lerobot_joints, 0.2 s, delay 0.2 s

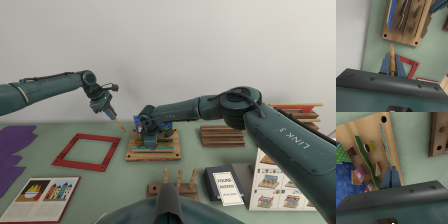R joints 85 -7 -117 64 -83 64 -21, 466 72 92, 0 0 -100, -100 -2 0, 2. L joints 89 40 -104 62 110 -71 -71, 581 274 189, 1 -26 -97, -100 -3 0, 13. Torso joints 471. Base. Head 0 41. Camera 113 0 626, 75 0 -66, 0 -100 0
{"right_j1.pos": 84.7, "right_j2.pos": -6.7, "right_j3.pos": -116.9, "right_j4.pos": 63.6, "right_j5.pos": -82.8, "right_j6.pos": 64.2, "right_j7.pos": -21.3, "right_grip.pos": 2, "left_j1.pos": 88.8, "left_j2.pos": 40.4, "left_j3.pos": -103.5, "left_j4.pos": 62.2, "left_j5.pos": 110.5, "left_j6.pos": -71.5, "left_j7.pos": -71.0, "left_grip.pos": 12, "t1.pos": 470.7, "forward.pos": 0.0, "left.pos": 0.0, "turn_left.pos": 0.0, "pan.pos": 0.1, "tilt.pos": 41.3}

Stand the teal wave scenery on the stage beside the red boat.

{"right_j1.pos": 84.2, "right_j2.pos": -6.8, "right_j3.pos": -117.0, "right_j4.pos": 62.8, "right_j5.pos": -82.9, "right_j6.pos": 64.1, "right_j7.pos": -22.3, "right_grip.pos": 0, "left_j1.pos": 88.8, "left_j2.pos": 40.4, "left_j3.pos": -103.5, "left_j4.pos": 62.2, "left_j5.pos": 110.5, "left_j6.pos": -71.5, "left_j7.pos": -71.0, "left_grip.pos": 0, "t1.pos": 470.6, "forward.pos": 0.1, "left.pos": -0.2, "turn_left.pos": 0.0, "pan.pos": 0.1, "tilt.pos": 41.3}
